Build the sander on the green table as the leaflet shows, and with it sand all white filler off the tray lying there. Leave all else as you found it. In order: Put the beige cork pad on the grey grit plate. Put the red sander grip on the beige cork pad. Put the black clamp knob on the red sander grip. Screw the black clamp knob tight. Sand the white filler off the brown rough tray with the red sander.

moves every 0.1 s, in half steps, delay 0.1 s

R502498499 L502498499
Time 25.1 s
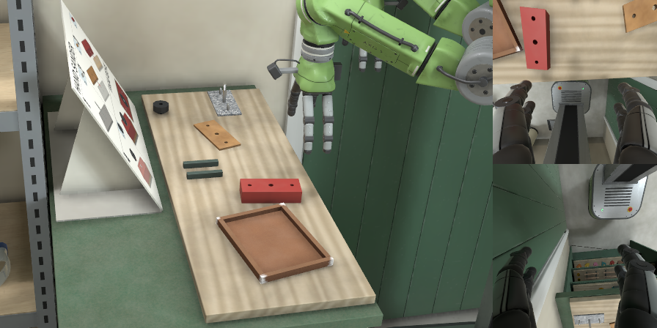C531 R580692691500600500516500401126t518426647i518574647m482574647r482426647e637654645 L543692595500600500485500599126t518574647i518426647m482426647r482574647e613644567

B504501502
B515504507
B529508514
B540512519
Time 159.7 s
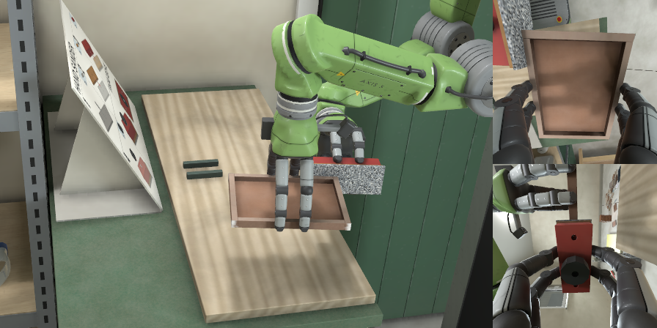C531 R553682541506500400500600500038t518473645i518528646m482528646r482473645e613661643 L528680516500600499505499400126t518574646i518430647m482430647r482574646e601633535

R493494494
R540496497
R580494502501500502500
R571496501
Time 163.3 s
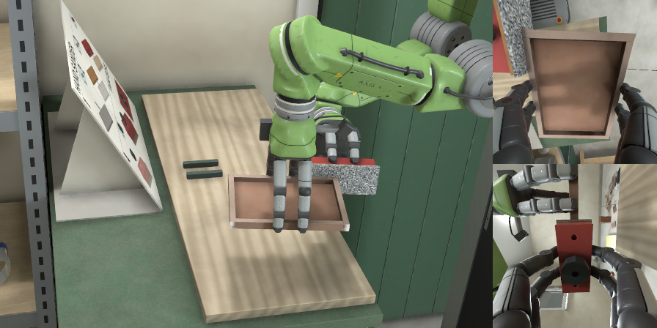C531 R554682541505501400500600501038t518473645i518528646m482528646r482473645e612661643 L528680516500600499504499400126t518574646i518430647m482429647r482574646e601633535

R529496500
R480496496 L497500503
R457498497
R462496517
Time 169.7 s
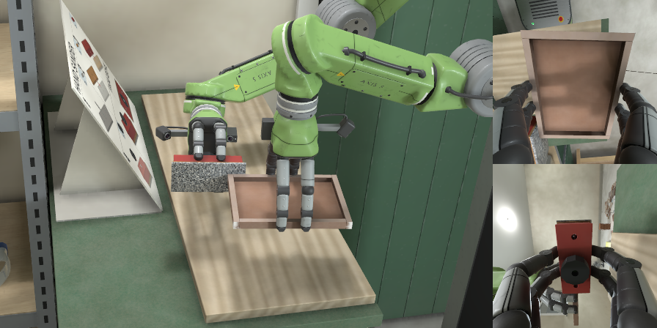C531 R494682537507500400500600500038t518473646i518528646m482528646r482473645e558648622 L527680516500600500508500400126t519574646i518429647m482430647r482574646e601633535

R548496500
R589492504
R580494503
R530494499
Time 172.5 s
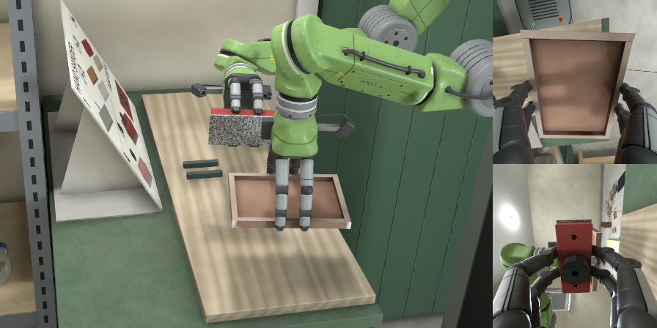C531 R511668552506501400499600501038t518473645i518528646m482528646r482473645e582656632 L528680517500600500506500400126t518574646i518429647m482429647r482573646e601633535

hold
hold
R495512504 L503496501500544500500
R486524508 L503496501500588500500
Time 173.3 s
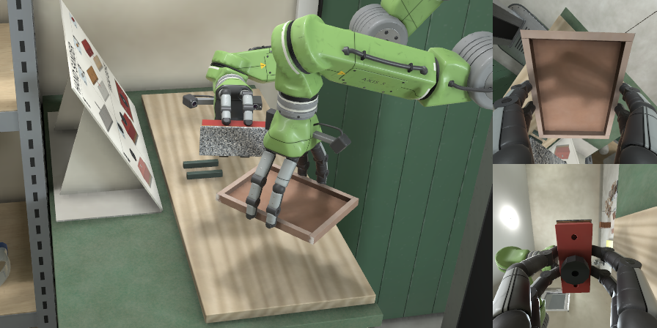C531 R506675554506500400500600500038t518473645i518528646m482528646r482473645e577656632 L528680517500600500434500425126t518574646i518429647m482429647r482573646e602630536

R482530508501500497500i501452473m501452474e468498497 L503498501501608502500
R484528503 L503496501498602501500
R491518471 L503496501498566501500
R502504440
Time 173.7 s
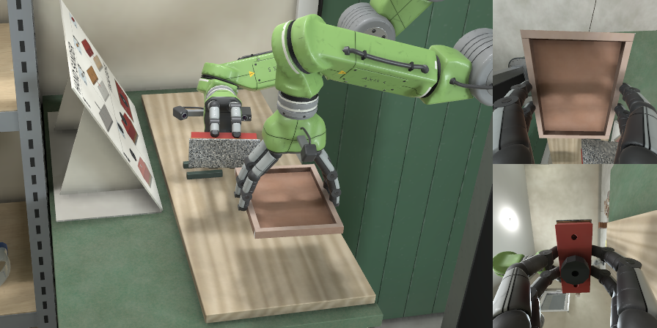C531 R502681554506500400501600500038t518473645i518528646m482528646r482473645e571655631 L528680517500600500401500489126t518574646i518429647m482429647r482573646e603629536

R507498438501500502500
R514498459e497496488 L504498500500500500500e493522499
R550496484e546514504
R592496500e594530519
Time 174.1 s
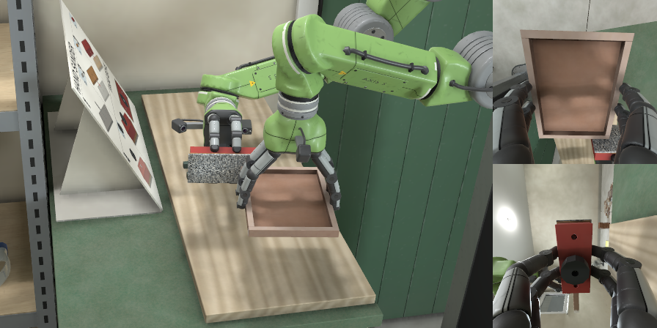C531 R504682544506501400500600501038t518473645i518528646m482528646r482473645e569654627 L528680517500600499400500493126t519573646i518429647m482429646r482573646e603630536

R621496505e616534529
R624494503
R623496502
R622498502 L498498505
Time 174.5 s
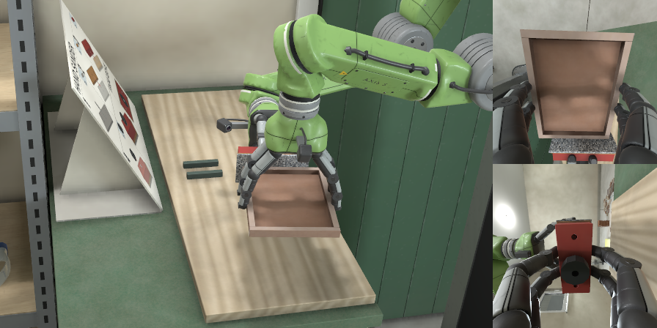C531 R526681545505501400500600502038t518473645i518528646m482528646r482473645e590660633 L529680517500600499400500494126t518573646i518429647m482429646r482573646e603631536

R621498501
R613498502
R575496501
R526496499
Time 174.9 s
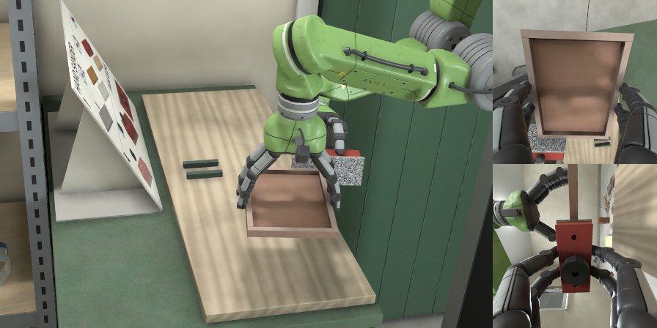C531 R548682546505502400500600502038t518473645i518528646m482528646r482473645e610660641 L528680517500600500400500495126t518573646i518429647m482429646r482573646e602631535

R463496495
R415498492
R386496490 Li500564498m500563499
R382496487
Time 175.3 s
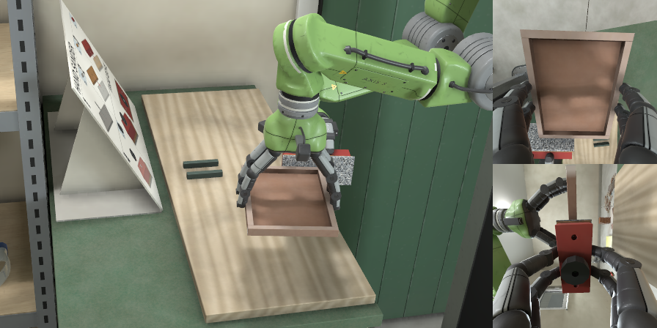C531 R539682546506501400500600501038t518473645i518528646m482528646r482473645e606661639 L528680517500600499400500494126t519573646i518429647m482429646r482573646e602631535

R383494489
R386494490
R386492490
R393492491
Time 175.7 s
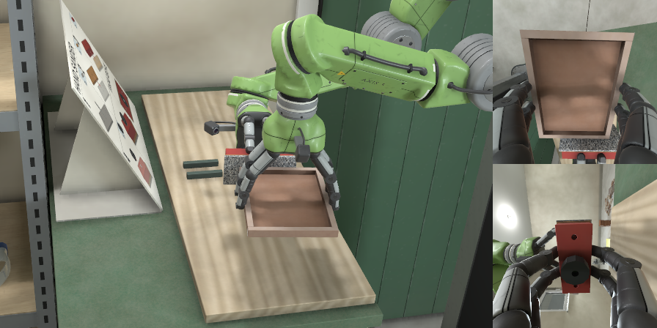C531 R515682544507500400501600500038t518473645i518528646m482528646r482473645e584659631 L528680516500600499400500493126t519573646i518429647m482429646r482573646e602631535

R430494494
R480494496
R546496499
R594494504
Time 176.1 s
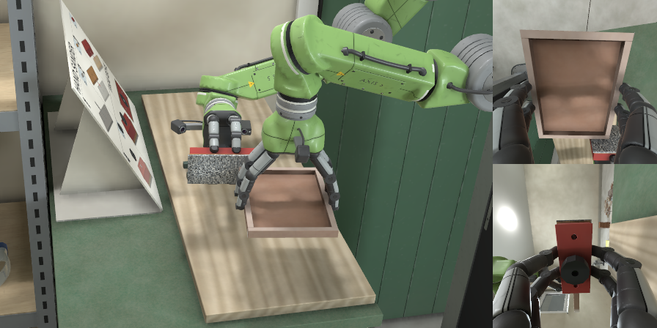C531 R503682544506501400501600501038t518473645i518528646m482528646r482473645e569654627 L528680517500600499400500492126t519573646i518429647m482429646r482573646e602631536

R622496504
R624496503
R622498502
R619498501
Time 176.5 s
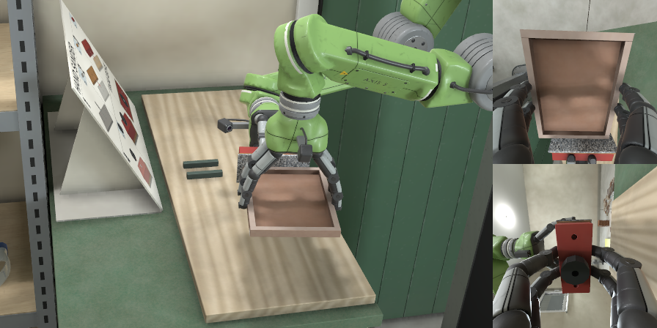C531 R526681545505502400500600502038t518473645i518528646m482528646r482473645e590660633 L529680516500600499400500494126t518573646i518429647m482429646r482573646e603631536

R619498501
R613496502
R578496502
R529496500
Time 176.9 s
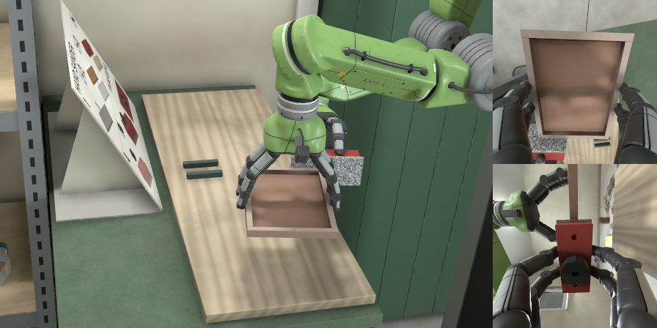C531 R548682546505502400500600502038t518473645i518528646m482528646r482473645e610660641 L528680517500600499400500495126t518573646i518429647m482429646r482573646e602631535

R463496495
R413498491
R385496488
R381496488
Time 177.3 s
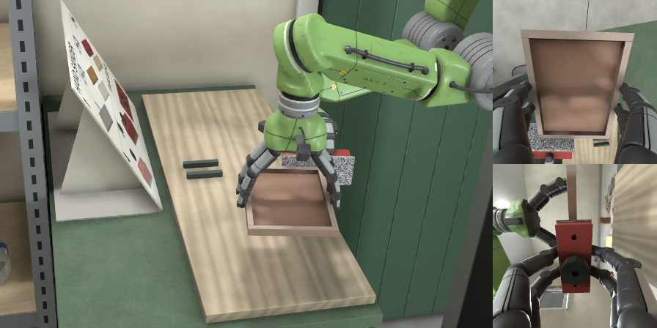C531 R539682546506501400500600501038t518473645i518528646m482528646r482473645e606660639 L528680516500600499400500494126t519573646i518429647m482429646r482573646e602631535

R383494489
R386492490
R388492491
R395494490
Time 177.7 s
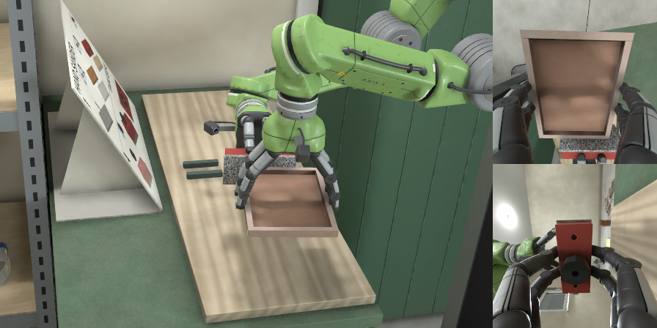C531 R515682544507500400501600500038t518473645i518528646m482528646r482473645e584659631 L528680516500600499400500493126t519573646i518429647m482429646r482573646e602631535

R429494493
R479494496
R544496500
R594494504
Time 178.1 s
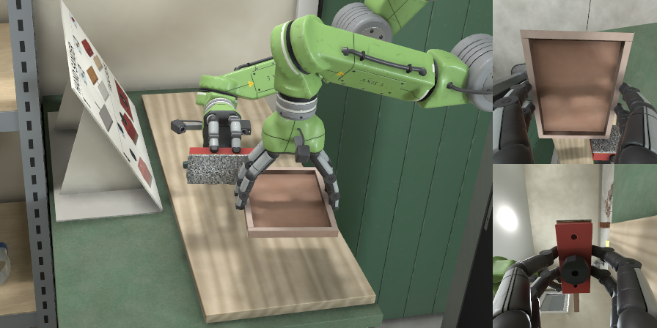C531 R503682544507501400500600501038t518473645i518528646m482528646r482473645e568654627 L528680517500600499400500492126t519573646i518429647m482429646r482573646e602631536

R622496504
R627496504
R622498502
R619498501
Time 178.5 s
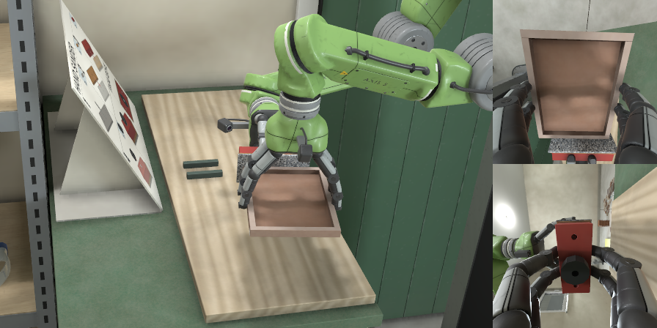C531 R526681545505502400500600502038t518473645i518528646m482528646r482473645e590659633 L529680517500600499400500494126t518573646i518429647m482429646r482573646e603631536

R619498501
R613496502
R578496502
R535496504
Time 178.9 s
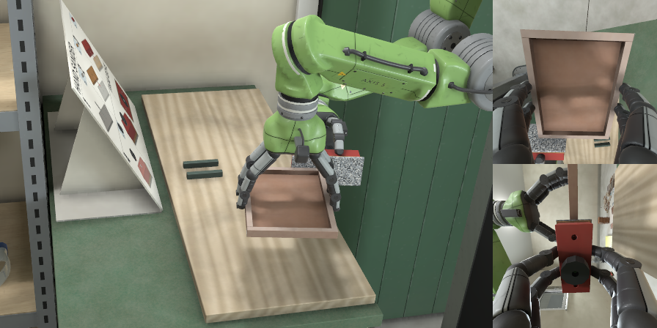C531 R548682546505502400501600502038t518473645i518528646m482528646r482473645e610660641 L528680517500600500400500495126t518573646i518429647m482429646r482573646e602631535

R508496518
R498494538
R488476551
R481458555
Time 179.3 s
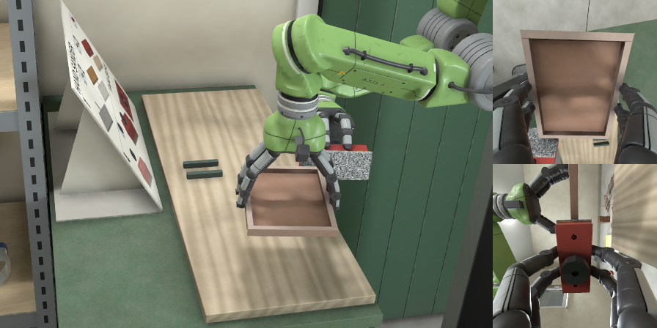C531 R549681552506501400501600501038t518473645i518528646m482528646r482473645e614659642 L528680517500600500400500494126t518573646i518429647m482429646r482573646e602631536

R476446555
R475446553
R474442554
R474446549
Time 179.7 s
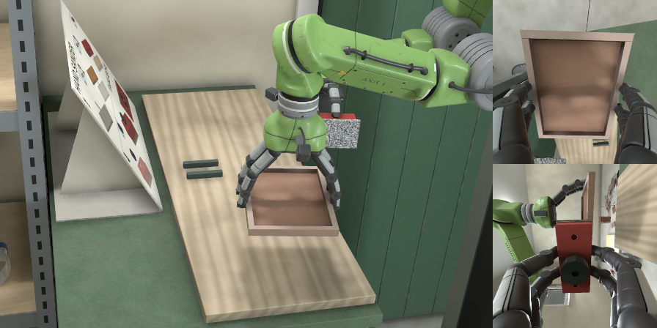C531 R544671563506501400500600501038t518473645i518528646m482528646r482473645e615658640 L528680517500600500400500493126t518573646i518429647m482429646r482573646e602631536

R485466531
R497486512 Li500565498m500562499r500425496
hold
R503496501
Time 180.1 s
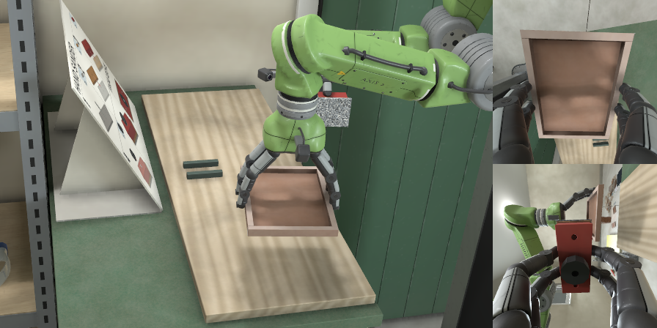C531 R541666568506501400500600501038t518473645i518528646m482528646r482473645e614657639 L528680517500600500400500493126t518573646i518429647m482429646r482573646e602631536

hold
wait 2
Lm500563499
R500498500
L501498502
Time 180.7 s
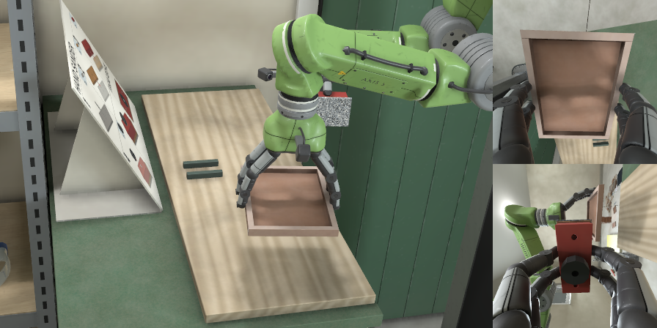C531 R541665568506501400500600501038t518473645i518528646m482528646r482473645e614657639 L528680517500600500400500493126t518573646i518429647m482429646r482573646e602631536

hold
hold
hold
R514512487 L503498501500544500500
R528528474e506500504 L503498501500588500500e499498498
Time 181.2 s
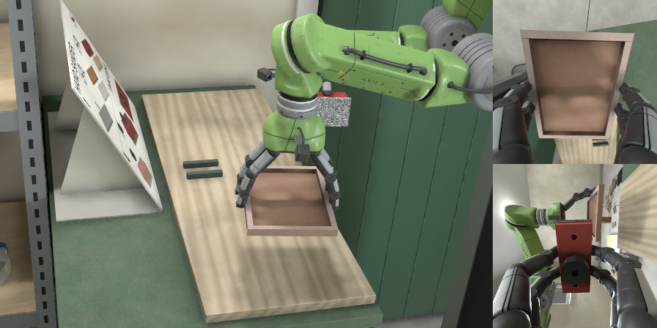C531 R541665568506501400500600501038t518473645i518528646m482528646r482473645e613657639 L528680517500600500400500493126t518573646i518429647m482429646r482573646e602631536

R538538468 L502500499500608500500e497506499
R538538468 L502498499501608502500
R536538468e512502508 L503498501500610500500e499500498
R536536468 L503496501500610500500
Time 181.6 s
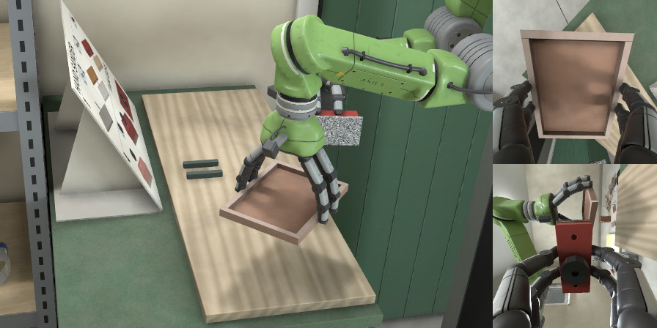C531 R547673562506501400500600501038t518473645i518528646m482528646r482473645e617658641 L528680517500600500419500558126t518573646i518429647m482429646r482573646e602631535

R536538468497500499500e508496507 L501498502500608500500e497500499
R535534465 L503498501500600500500
R525522443 L503498501500564500500
R514508424 L503498501500526500500
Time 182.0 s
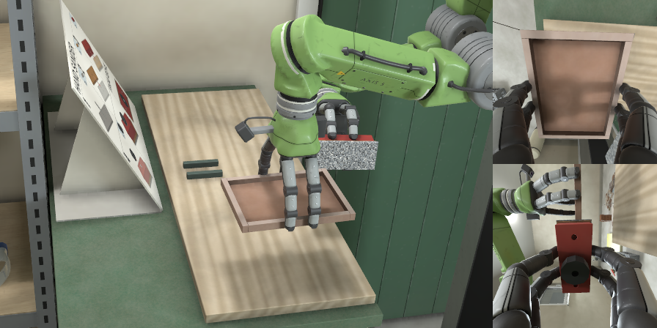C531 R554680555506500400501600500038t518473645i518528646m482528646r482473645e618657643 L528680517500600500482500598126t518573646i518429647m482429646r482573646e602630535

R507498433
R501496458
R481496482
R462496493i501452473m501452474r501546476
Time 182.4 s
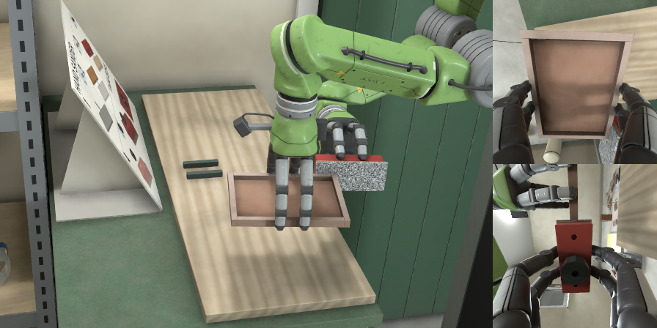C531 R555682542506500400501600500038t518473645i518528646m482528646r482473645e614658644 L528680517500600500494500600126t518573646i518429647m482429646r482573646e602629536

R467496495
R492494497
R541494499
R581496501
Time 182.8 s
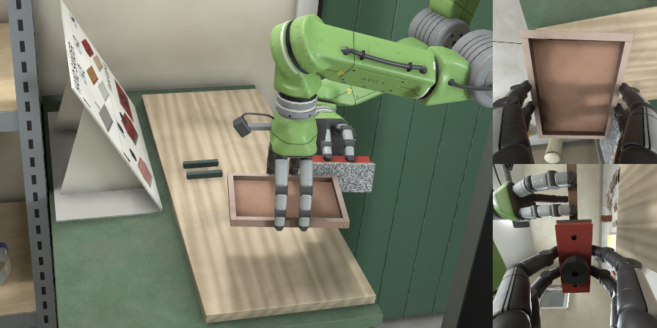C531 R550682542506500400501600500038t518473645i518528646m482528646r482473645e610659641 L528680517500600500494500600126t518573646i518429647m482428646r482572646e602629535

R571498503 Li500566498r500427496
R527496501
R463496495
R422498491
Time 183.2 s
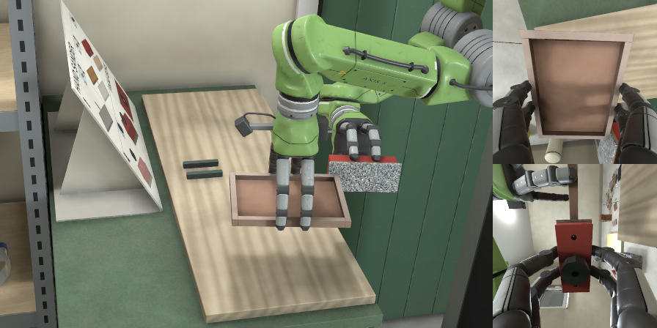C531 R561681542505500400501600500038t518473645i518528646m482528646r482473646e617657647 L528680517500600500495500600126t518573646i518429647m482428646r482573646e602629535

R431496492
R476496495
R541496499
R585494504
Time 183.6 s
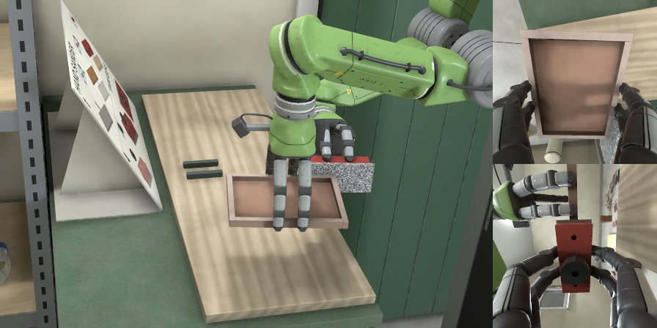C531 R549682541506500400501600500038t518473645i518528646m482528646r482473645e610659641 L527680516500600500494500600126t518573646i518429647m482428646r482572646e602629535

R574494504
R527496501
R460498494
R417500491
